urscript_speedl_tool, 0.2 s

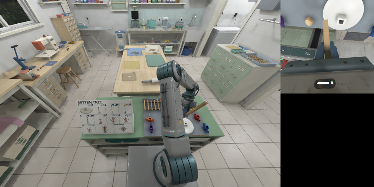R 353 642 384, -12 80 -59, 98 19 6, 15. Base. Camera 1604, 0 72 69, 100 0 0

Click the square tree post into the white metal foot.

speedl(in_tool([-0.019, 0.118, 0.038, -0.23, -0.49, 0.73]), a=5)
rq_move(255)
set_base([0.000, 0.000, 0.00])
